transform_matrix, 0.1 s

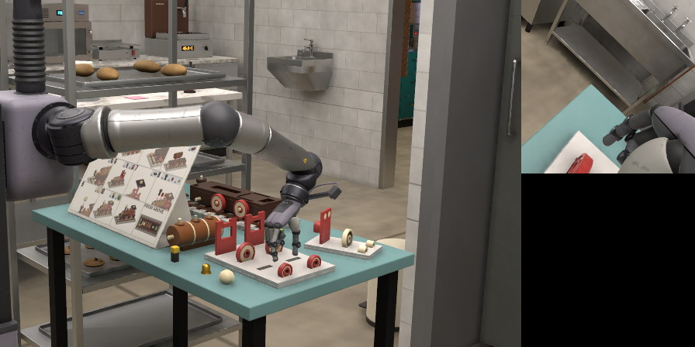R 439 -384 63, 0 -16 -99, -100 -2 0, 30, tips 12 10 104, 13 69 105, 5 37 63, -8 34 55. Base. Camera -692 -1583 615, 64 73 -22, 75 -66 2
matrix: 0.017 -1.000 0.003 0.439 -0.988 -0.018 -0.155 -0.384 0.155 0.000 -0.988 0.063; gripper: 0.030; thumb: 0.012 0.010 0.104; index: 0.013 0.069 0.105; middle: 0.005 0.037 0.063; ring: -0.008 0.034 0.055
base: 0.000 0.000 0.000

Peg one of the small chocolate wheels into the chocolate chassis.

matrix: 0.010 -1.000 0.003 0.438 -0.987 -0.010 -0.158 -0.383 0.158 -0.002 -0.987 0.040; index: 0.012 0.069 0.106
